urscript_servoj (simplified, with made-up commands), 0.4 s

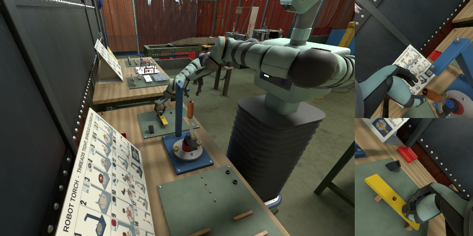R joints 49 62 -64 80 60 -43 56, 571 -358 53, 0 0 -100, 100 1 0, 17, tips 13 24 104, 20 52 105, 5 54 105. L joints 100 40 -75 101 93 -100 115, 519 4 340, 4 0 -100, -100 2 -4, 32, tips 13 -17 104, 20 -62 105, 5 -62 105. Torso joints 287. Base. Camera 781 569 624, -28 -79 -55, -95 32 1
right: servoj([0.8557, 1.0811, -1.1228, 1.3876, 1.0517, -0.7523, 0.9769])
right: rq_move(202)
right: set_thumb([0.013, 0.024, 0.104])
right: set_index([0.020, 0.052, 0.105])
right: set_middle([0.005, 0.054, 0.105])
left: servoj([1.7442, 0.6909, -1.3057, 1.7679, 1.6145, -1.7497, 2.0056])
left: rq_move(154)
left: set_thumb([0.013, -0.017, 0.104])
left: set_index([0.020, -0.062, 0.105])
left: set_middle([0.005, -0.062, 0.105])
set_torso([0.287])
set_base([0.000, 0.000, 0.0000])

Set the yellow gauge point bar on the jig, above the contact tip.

right: servoj([0.8767, 1.1243, -1.1107, 1.4488, 1.0903, -0.8021, 0.9936])
right: rq_move(249)
right: set_thumb([0.015, 0.042, 0.098])
right: set_index([0.018, 0.043, 0.103])
right: set_middle([0.005, 0.047, 0.102])
left: servoj([1.6945, 0.8507, -1.2988, 1.9290, 1.6101, -1.7339, 2.0081])
left: rq_move(155)
left: set_thumb([0.012, -0.017, 0.104])
set_base([0.000, 0.000, 0.0002])
